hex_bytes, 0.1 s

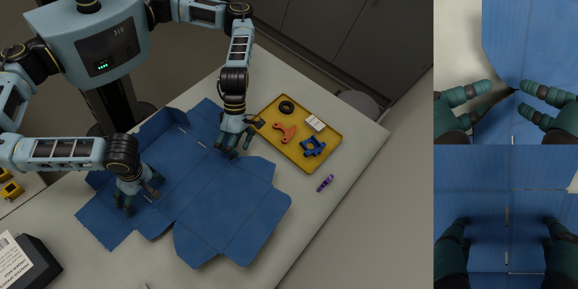R -168 725 271, 1 100 0, -62 1 -79, 112, tips 18 -66 132, 19 66 131, -19 67 131, -19 -65 132. L 98 701 387, 10 84 -53, -61 -37 -70, 32, tips 19 24 109, 19 -24 109, -19 -25 110, -19 24 109. Base. Camera 739, 5 86 51, 100 -6 0

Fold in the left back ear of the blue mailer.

8008008008008008001808008008008008008008008008008008008007CA88E7D484681982AB54800800800800800800800800800800800800800800800
